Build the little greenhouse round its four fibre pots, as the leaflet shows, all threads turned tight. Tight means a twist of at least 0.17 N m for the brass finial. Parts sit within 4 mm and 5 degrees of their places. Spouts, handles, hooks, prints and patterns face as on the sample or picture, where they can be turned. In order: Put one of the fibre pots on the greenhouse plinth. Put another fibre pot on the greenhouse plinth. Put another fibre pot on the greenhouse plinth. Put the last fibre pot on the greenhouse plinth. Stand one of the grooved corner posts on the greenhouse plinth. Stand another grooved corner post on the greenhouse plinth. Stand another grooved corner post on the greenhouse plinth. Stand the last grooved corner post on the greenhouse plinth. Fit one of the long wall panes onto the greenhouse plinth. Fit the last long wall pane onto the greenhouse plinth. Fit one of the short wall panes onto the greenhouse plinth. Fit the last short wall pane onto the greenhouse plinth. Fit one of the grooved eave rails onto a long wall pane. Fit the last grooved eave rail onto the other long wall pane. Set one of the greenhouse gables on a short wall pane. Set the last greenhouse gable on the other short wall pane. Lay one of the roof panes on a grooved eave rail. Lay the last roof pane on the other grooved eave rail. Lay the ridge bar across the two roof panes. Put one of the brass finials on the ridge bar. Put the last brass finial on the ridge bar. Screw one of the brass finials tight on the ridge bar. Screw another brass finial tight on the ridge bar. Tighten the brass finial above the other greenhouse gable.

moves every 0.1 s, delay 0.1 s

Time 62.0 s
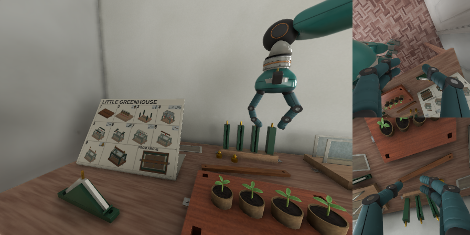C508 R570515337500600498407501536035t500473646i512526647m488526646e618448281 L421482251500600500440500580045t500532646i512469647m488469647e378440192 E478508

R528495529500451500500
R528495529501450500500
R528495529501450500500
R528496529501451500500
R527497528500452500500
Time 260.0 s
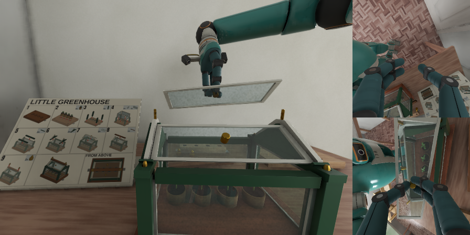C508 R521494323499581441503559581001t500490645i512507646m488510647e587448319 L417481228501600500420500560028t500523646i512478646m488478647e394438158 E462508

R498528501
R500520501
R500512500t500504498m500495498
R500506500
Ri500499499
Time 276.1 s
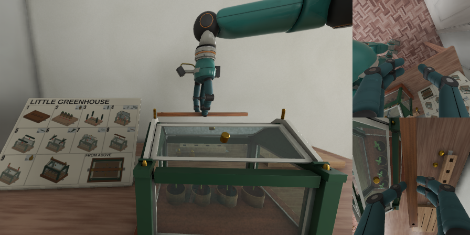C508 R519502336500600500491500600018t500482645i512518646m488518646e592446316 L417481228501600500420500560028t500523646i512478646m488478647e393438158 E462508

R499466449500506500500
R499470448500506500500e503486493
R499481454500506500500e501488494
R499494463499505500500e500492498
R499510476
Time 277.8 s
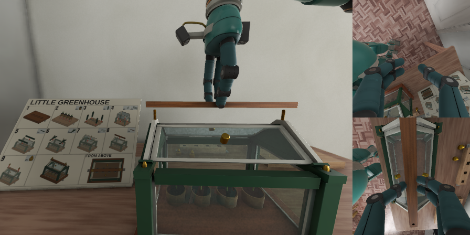C508 R519499308501600502503498600018t500482645i512518646m488518646e594443313 L417481228501600500420500560028t500523646i512478646m488478647e394438158 E462508

R500507500
R500505500
R500503500
R500502500
hold
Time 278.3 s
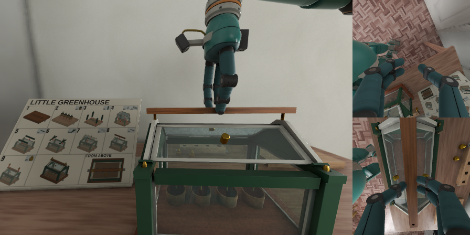C508 R520502308501600502503498600018t500482645i512518646m488518646e594444313 L417481228501600500420500560028t500523646i512478646m488478647e394438158 E462508

hold
hold
R500501501
R501503501
R501506502501500499500
R501508502
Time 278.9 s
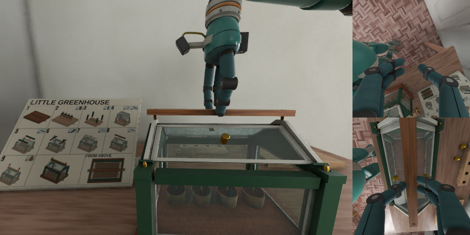C508 R520503308502600503502497600018t500482645i512518646m488518646e594444314 L417481228501600500420500560028t500523646i512478646m488478647e394438158 E462508

R501507503501500499500
R501505503
hold
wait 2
R500500501
hold
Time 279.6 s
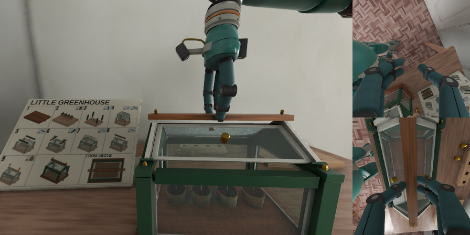C508 R520505309502600503502497600018t500482645i512518646m488517646e593444314 L417481228501600500420500560028t500523646i512478646m488478647e394438158 E462508

hold
hold
R500500500
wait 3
Rt500518492i500484494m500485494
Rt500505498i500495498m500495498
Rt500499500i500501500m500501500
Rt500498500i500502500m500502500
Rt500498500i500503500m500503500
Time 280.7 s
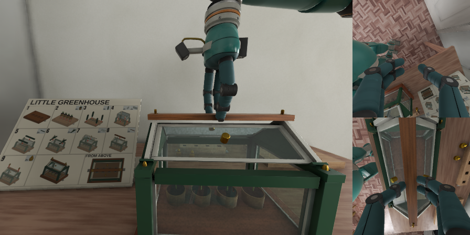C508 R520505308502600503502497600021t500480645i512519647m488519647e593444314 L417481228501600500420500560028t500523646i512478646m488478647e394438158 E462508

Rt500498500i500503500m500503500
Ri500502500m500502500
hold
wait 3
R500496501
R501489502
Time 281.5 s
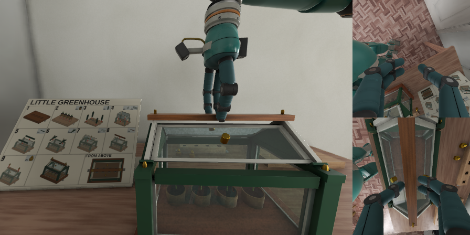C508 R520505309503600503502497600027t500478645i512522647m488522647e593444314 L417481228501600500420500560028t500523646i512478646m488478647e394438158 E462508

R500478504500498500500
R498471508500495500500t500496500i500504500m500504500
R495478518500488500500t500495500i500505500m500505500
R493491529500481500500
R491511539499475500500
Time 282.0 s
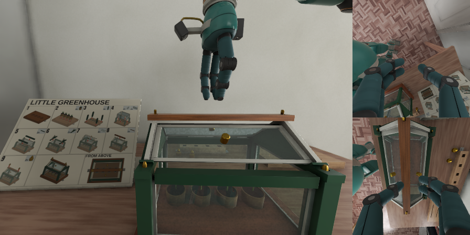C508 R519494313502600504493496600032t500475645i512524647m488524647e592442314 L417481228501600500420500560028t500523646i512478646m488478647e394438158 E462508

R489527546499471500500
R489536547500470500500
R489539546500470500500t500499500e485515512
R489541545500470500500e482515512
R489542545500470500500e478517513
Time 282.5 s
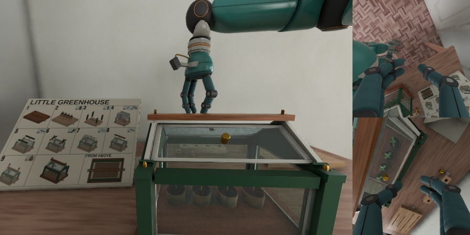C508 R512510339500600501440499580037t500472645i512527647m488527647e584451321 L417481228501600500420500560028t500523646i512478646m488478647e394438158 E462508

R489541545500470500500
R489542545500470499500
R488542546501470500500
R488541544501470500500
R490538541501473500500
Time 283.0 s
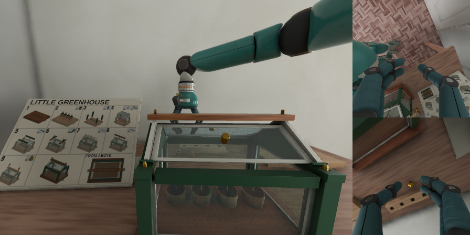C508 R507531361500600499409500541037t500472645i512527647m488527647e572461326 L417481228501600500420500560028t500523646i512478646m488478647e394438158 E462508

R491534535500477500500
R493525525500483500500
R495516515501489500500
R497507507
hold
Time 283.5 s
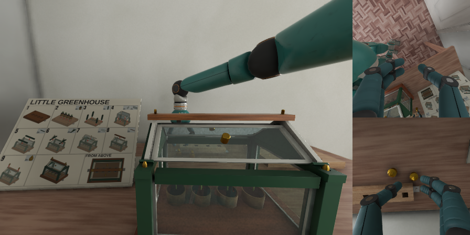C508 R503547377501600499400501504037t500472645i512527647m488527647e557473329 L417481228501600500420500560028t500523646i512478646m488478647e394438158 E462508

R500500500
hold
R500501500
R499505499500499500500
R497510499
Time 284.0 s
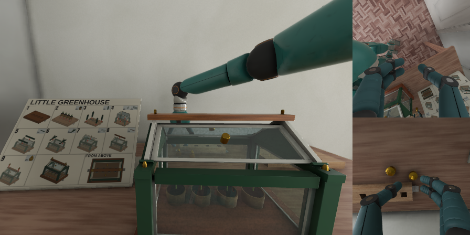C508 R502547377500600500400500503037t500472645i512527647m488527647e557474329 L417481228501600500420500560028t500523646i512478646m488478647e394438158 E462508

R497517499
R498522499t500502500i500498500m500498500e494508500
R499520499t500503499i500497499m500497499
R499512500t500502500i500499500m500499500
R500506499t500503499i500497499m500497499
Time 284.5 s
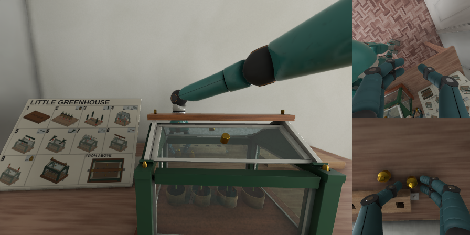C508 R501556377500600499400500502035t500473645i512525647m488525647e554477328 L417481228501600500420500560028t500523646i512478646m488478647e394438158 E462508

Rt500499500i500501500m500501500
R500501500t500500501i500500501m500501500
Rt500502501i500497501m500497501
Rt500510501i500489501m500489501
Rt500512500i500488500
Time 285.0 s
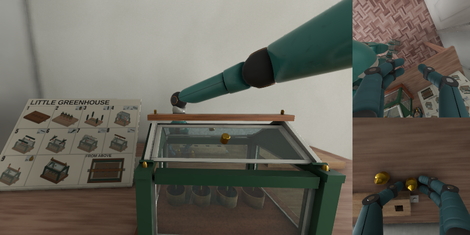C508 R501558377500600499400500502027t500477646i512522647m488522647e554478329 L417481228501600500420500560028t500523646i512478646m488478647e394438158 E462508

Rt500504499i500496499m500497499
Rt500514495i500489496m500489496
Rt500522490i500482493m500483493
Rt500527485i500477490m500478490
Rt500527485i500476489
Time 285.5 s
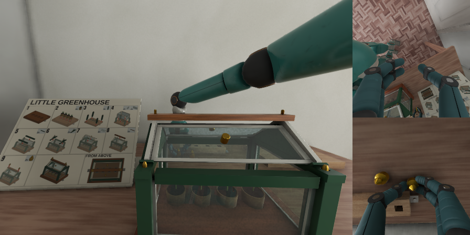C508 R501558377500600499400500502013t500485645i512516646m488514646e554478329 L417481228501600500420500560028t500523646i512478646m488478647e394438158 E462508

Rm500481491
Rt500525487
hold
R500500500
R500494500
R500486500500499500500
R499470498500497500500
R499457494500494500500
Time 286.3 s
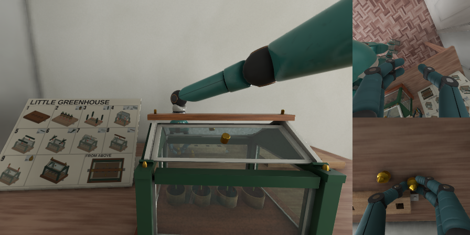C508 R501555377500600499400500502012t500486644i512516646m488514646e555477329 L417481228501600500420500560028t500523646i512478646m488478647e394438158 E462508

R497452486500484501500
R495455477499473500500
R492459467499462500500e515476497
R491465461499454501500e515478496
R491467457499449501500e513482496
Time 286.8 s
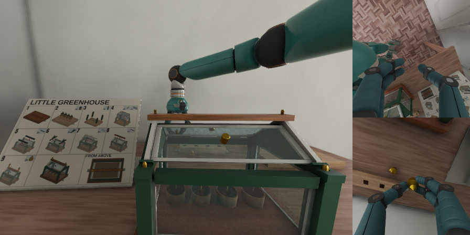C508 R498529365500600499411499454012t500486644i512516646m488514646e564462327 L417481228501600500420500560028t500523646i512478646m488478647e394438158 E462508

R490467456499448501500e509485497
R490470457498449500500e504487497
R490469457498449500500
R489466457499448501500
R490469456499448500500
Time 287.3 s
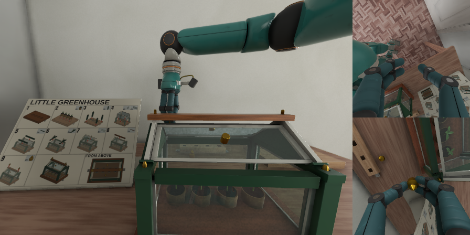C508 R494513343499600497479497402012t500486644i512516646m488514646e567456326 L417481228501600500420500560028t500523646i512478646m488478647e394438158 E462508

R490469456498448500500e490488498
R490469457498449500500e487487498
R490473458499451500500e485489498
R491480460499453500500e483493499
R492493468499462500500e486498500
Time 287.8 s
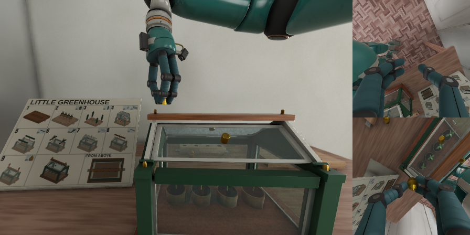C508 R489496319502600496569496428012t500486644i512516646m488514646e562450325 L417481228501600500420500560028t500523646i512478646m488478647e394438158 E462508

R495506478499473499500
R497511489500485500500
R499512496500494500500
R500507499
hold
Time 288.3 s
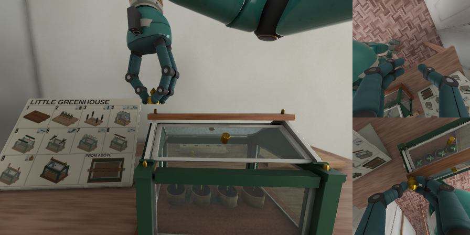C508 R487498309504600497594495465012t500486644i512516646m488514646e557451325 L417481228501600500420500560028t500523646i512478646m488478647e394438158 E462508

Rt500524487m500482492
hold
hold
R501501500500500501500
R502502500501500502500
R503502500502500502500
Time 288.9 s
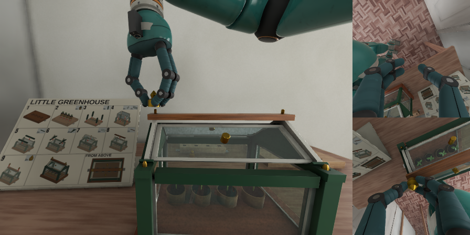C508 R487499309503600498594497465012t500486644i512516646m488514646e558451325 L417481228501600500420500560028t500523646i512478646m488478647e394438158 E462508

R503503501502500502500
R501504501501500502500
R500504500
R500503500i500475488
R500502500
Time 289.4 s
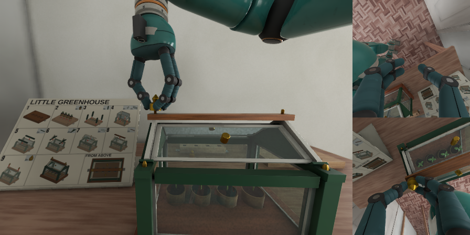C508 R488500309500600499594500465012t500486644i512516646m488514646e560452326 L417481228501600500420500560028t500523646i512478646m488478647e394438158 E462508

hold
R500501500
hold
hold
R500500501500522500500t500523488i500477490m500483493
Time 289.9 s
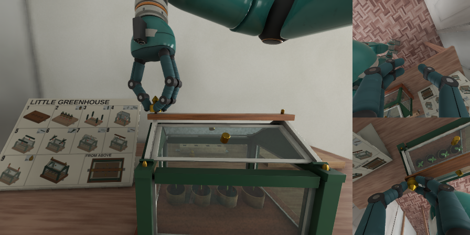C508 R488501309500600499594499465012t500485644i512516646m488514646e560452326 L417481228501600500420500560028t500523646i512478646m488478647e394438158 E462508

R499500501500543500500t500520490i500479491m500485494e501493498
R500500501500550500500t500519491i500481492m500487495
R500500502500550500500t500517492i500482493m500488496
R500500502500551500500m500489496e503494498
R501500501500551500500t500516493
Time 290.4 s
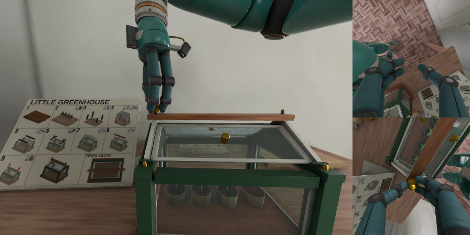C508 R488501309501600499541499409013t500485644i512516646m488514646e560450325 L417481228501600500420500560028t500523646i512478646m488478647e394438158 E462508

R501500501500551500500t500515493i500483493m500490496
R501500501500551500500e503492497
R501500501500551500500t500515494m500491497
R501500500500551500500t500514494
R501500500500551500500i500484494e502492497
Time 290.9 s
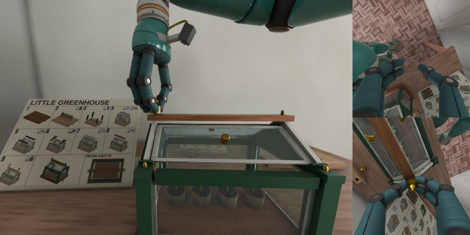C508 R488502310500600499440499420013t500484645i512516646m488514646e562446323 L417482228501600500420500560028t500523646i512478646m488478647e394438158 E462508

R501500500500547500500t500511496i500488496m500493498
R501500500500530500500t500504499i500496499m500498500
Rt500499500i500501500m500501500
Rt500498500i500502500m500502500
Rt500497500i500503500m500503500
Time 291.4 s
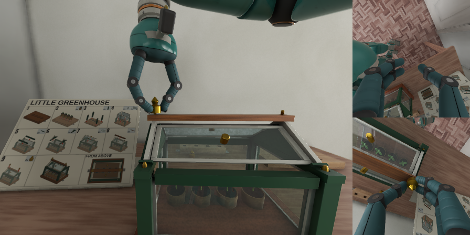C508 R488501310500600499411500454018t500482645i512519647m488516646e562444323 L417482228501600500420500560028t500523646i512478646m488478647e394438158 E462508

Rt500496500i500504500m500504500
Rt500495500i500505500m500507500
Rt500496500
Rt500497500i500502500m500504500
hold
hold
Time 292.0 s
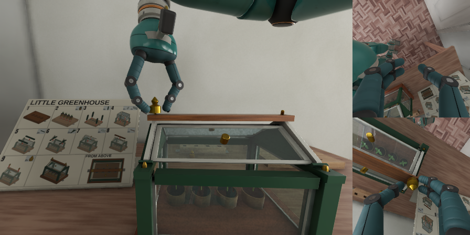C508 R489502310500600499411500454030t500476645i512524647m488523646e563444323 L417481228501600500420500560028t500523646i512478646m488478647e394438158 E462508

hold
R500495500
R500488499
R500477499
R500468501t500496500i500503500m500504500
R503466507500501500500
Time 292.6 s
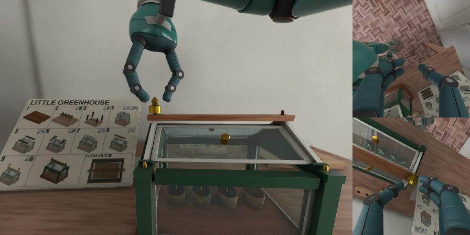C508 R489494310500600499411500454030t500476645i512524647m488523646e562442322 L417481228501600500420500560028t500523646i512478646m488478647e394438158 E462508

R507473514500502500500i500503500m500503500
R512492525500503500500e512498498
R515511533500503499500
R518527538500504499500
R518538540501505500500
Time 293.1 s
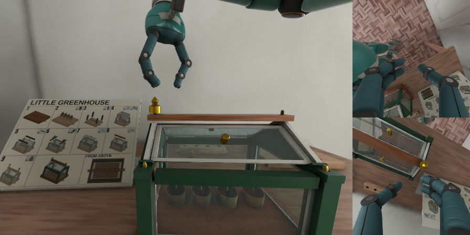C508 R495491324501600499409500459037t500472645i512527647m488527647e569442321 L417481228501600500420500560028t500523646i512478646m488478647e394438158 E462508

R518543540501504500500
R518544539500504500500
R518544539500504500500e511516503
R518544538501504500500
R517544538501504500500
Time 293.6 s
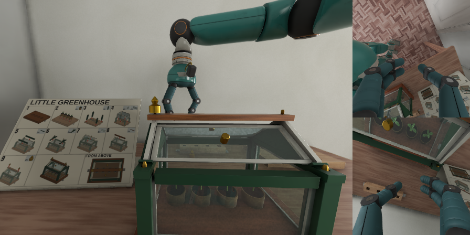C508 R504513344500600499406500466037t500472645i512527647m488527647e575450323 L417481228501600500420500560028t500523646i512478646m488478647e394438158 E462508

R518544539501504500500
R518544538501504500500
R517543537501504500500
R515540534501504500500
R513535529501504500500e491515504
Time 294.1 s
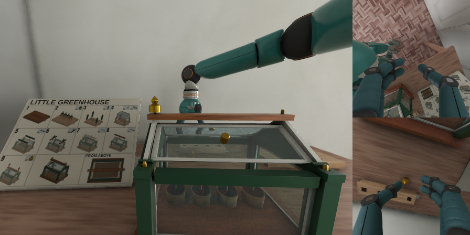C508 R514539366501600499403500474037t500472645i512527647m488527647e575464326 L417481228501600500420500560028t500523646i512478646m488478647e394438158 E462508

R509525520
R505514512501501500500
R502507505
hold
R500500500
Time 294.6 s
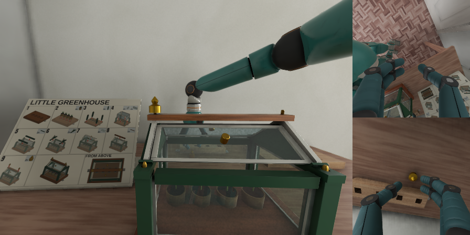C508 R517547372501600500403500477037t500472645i512527647m488527647e572468327 L417481228501600500420500560028t500523646i512478646m488478647e394438158 E462508

hold
R500501500
R499505500
R498511499
R497518499499500500500
R498522500i500499500
R499519500t500504499i500497499m500497499
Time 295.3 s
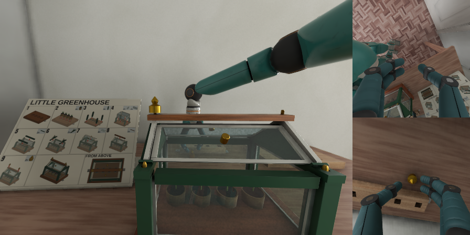C508 R516552372501600499403500477037t500472645i512527647m488527647e571470327 L417481228501600500420500560028t500523646i512478646m488478647e394438158 E462508

R499512500t500502500i500498500m500498500
R500506500t500504499i500496499m500497499
Rt500499500i500501500m500501500
Ri500500501m500500501
Rt500502501i500497501m500497501
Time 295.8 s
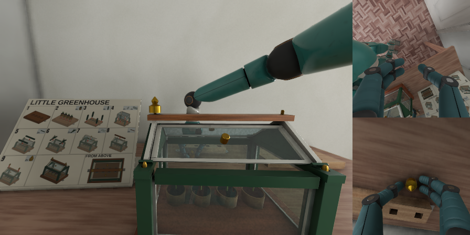C508 R516558372500600499403500477032t500475645i512524646m488525646e570473328 L417481228501600500420500560028t500523646i512478646m488478647e394438158 E462508

Rt500510501i500489501m500489501
Rt500511501i500488500m500488500
Rt500503499i500496499m500497499
Rt500513495i500489496m500489496
Rt500521490i500483493m500484493
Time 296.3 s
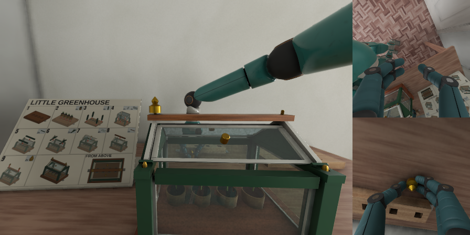C508 R516558372500600499403500477018t500482646i512517647m488517647e570473328 L417481228501600500420500560028t500523646i512478646m488478647e394438158 E462508

Rt500528486i500478491m500478491
Rt500528485i500477490m500477490
hold
Rm500478490
Rt500526486m500479491
R500499500
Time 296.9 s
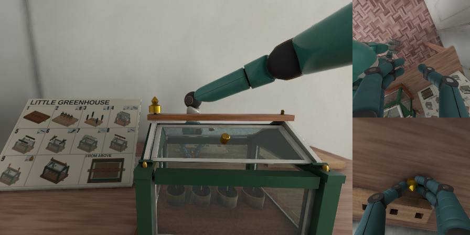C508 R516558372500600499403500477013t500485645i512515646m488515646e570473328 L417481228501600500420500560028t500523646i512478646m488478647e394438158 E462508

R500495500500499500500
R500487498500497500500
R500475490500490500500
R500466481500481501500
R501459472500469501500e522474493
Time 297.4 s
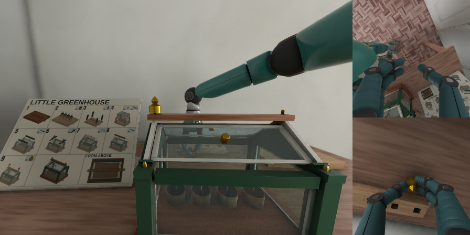C508 R516552370500600499405500470013t500485645i512515646m488515646e572470327 L417481228501600500420500560028t500523646i512478646m488478647e394438158 E462508

R502455464499460501500
R502455459499456500500
R502454457499453500500t500525487i500478491
R502455457498452500500
R502455457498452500500e515482489
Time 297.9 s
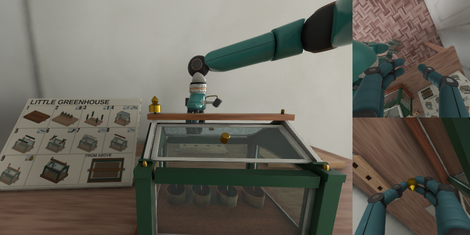C508 R517525348500600499458499409013t500485645i512515646m488515646e587456321 L417481228501600500420500560028t500523646i512478646m488478647e394438158 E462508

R502455457498452500500e511482490
R501455456498452500500e509484491
R501460456498452500500t500524487i500479490m500480491
R502464457499452500500
R502473459499455499500
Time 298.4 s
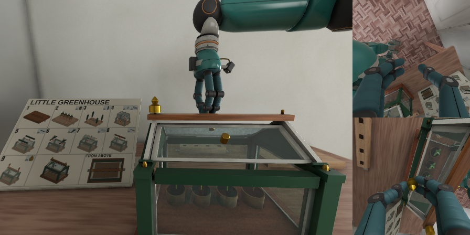C508 R518501325501600497546497411013t500485644i512515646m488515646e592448316 L417481228501600500420500560028t500523646i512478646m488478647e394438158 E462508

R501481464499460499500
R500488473499470500500
R500494483499481500500
R500498492499491500500
hold
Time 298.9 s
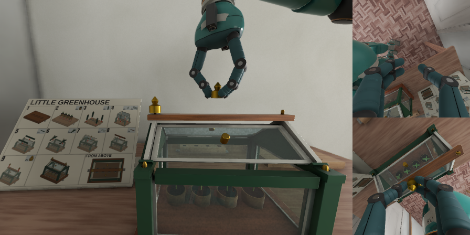C508 R519494310503600498586496449013t500485644i512515646m488515646e592446316 L417481228501600500420500560028t500523646i512478646m488478647e394438158 E462508

hold
hold
B499498495
B495493481
B489487463
